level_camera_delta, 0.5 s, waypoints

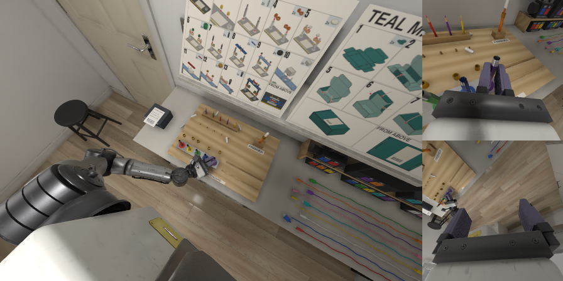R 348 217 -143, 0 100 0, 50 0 -87, 94. L 5 692 159, 83 25 49, 51 0 -86, 13. Base. Head 37 69. Camera 813, 0 93 36, 100 0 0

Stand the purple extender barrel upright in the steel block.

L499509501500500501487 B500500500
